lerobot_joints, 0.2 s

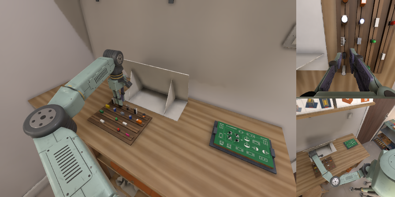R joints -53 96 82 74 86 100 97, 811 162 75, 0 -1 -100, -87 49 0, 22. Torso joints 618. Base. Camera 242 1 539, 78 1 -62, 1 -100 0
{"j1.pos": -52.8, "j2.pos": 96.0, "j3.pos": 81.7, "j4.pos": 74.1, "j5.pos": 85.9, "j6.pos": 99.6, "j7.pos": 97.4, "grip.pos": 18, "t1.pos": 617.7, "forward.pos": 0.0, "left.pos": 0.0, "turn_left.pos": 0.0}

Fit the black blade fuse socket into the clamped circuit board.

{"j1.pos": -52.0, "j2.pos": 95.0, "j3.pos": 83.1, "j4.pos": 71.2, "j5.pos": 87.6, "j6.pos": 97.9, "j7.pos": 100.8, "grip.pos": 18, "t1.pos": 617.7, "forward.pos": -0.1, "left.pos": -0.2, "turn_left.pos": 0.0}
